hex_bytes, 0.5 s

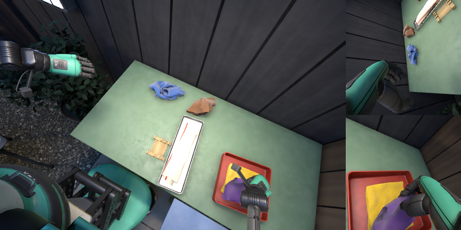R 357 717 26, -1 100 -1, 90 1 43, 10, tips 12 46 122, 21 55 126, 4 85 125, -12 94 122, -27 94 107. L -345 531 429, -1 87 49, -100 -1 -2, 51, tips 15 -14 124, 21 -80 125, 4 -80 125, -13 -80 121, -27 -83 109. Base. Camera 1560, 5 90 43, 100 -5 0

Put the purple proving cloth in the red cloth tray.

82482C839800800800FFF800800800800800800800800800800800800800800800800800800800800800774800800800800800800800800800800800800800800800800800800
